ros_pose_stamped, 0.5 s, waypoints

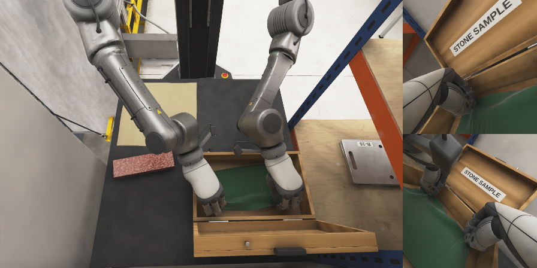R 856 -89 834, 35 12 -93, 88 29 37, 0, tips 18 47 132, 25 60 135, 6 60 134, -11 56 131. L 876 93 832, 35 12 -93, -88 -30 -37, 0, tips 18 -47 132, 24 -61 135, 6 -59 134, -11 -57 131. Base. Camera 953 -161 1473, -44 9 -89, 14 99 3
right_pose: {position: {x: 0.8560, y: -0.0890, z: 0.8339}, orientation: {x: 0.574, y: 0.797, z: 0.153, w: 0.109}}
right_gripper: {position: 0.0000}
right_thumb: {thumb_x: 0.0181, thumb_y: 0.0466, thumb_z: 0.1322}
right_index: {index_x: 0.0246, index_y: 0.0599, index_z: 0.1347}
right_middle: {middle_x: 0.0062, middle_y: 0.0597, middle_z: 0.1341}
right_ring: {ring_x: -0.0110, ring_y: 0.0561, ring_z: 0.1314}
left_pose: {position: {x: 0.8756, y: 0.0931, z: 0.8324}, orientation: {x: -0.798, y: 0.572, z: -0.111, w: 0.153}}
left_gripper: {position: 0.0000}
left_thumb: {thumb_x: 0.0181, thumb_y: -0.0466, thumb_z: 0.1323}
left_index: {index_x: 0.0244, index_y: -0.0606, index_z: 0.1347}
left_middle: {middle_x: 0.0062, middle_y: -0.0589, middle_z: 0.1338}
left_ring: {ring_x: -0.0109, ring_y: -0.0566, ring_z: 0.1313}
base: {forward: 0.0000, left: 0.0000, turn_left: 0.000}

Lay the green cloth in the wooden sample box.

right_pose: {position: {x: 0.8574, y: -0.0889, z: 0.8319}, orientation: {x: 0.575, y: 0.796, z: 0.154, w: 0.111}}
right_thumb: {thumb_x: 0.0180, thumb_y: 0.0559, thumb_z: 0.1289}
right_index: {index_x: 0.0228, index_y: 0.0520, index_z: 0.1317}
right_middle: {middle_x: 0.0061, middle_y: 0.0573, middle_z: 0.1330}
left_pose: {position: {x: 0.8770, y: 0.0933, z: 0.8304}, orientation: {x: -0.798, y: 0.571, z: -0.114, w: 0.156}}
left_gripper: {position: 0.0005}
left_thumb: {thumb_x: 0.0180, thumb_y: -0.0560, thumb_z: 0.1290}
left_index: {index_x: 0.0230, index_y: -0.0523, index_z: 0.1317}
left_middle: {middle_x: 0.0061, middle_y: -0.0564, middle_z: 0.1327}
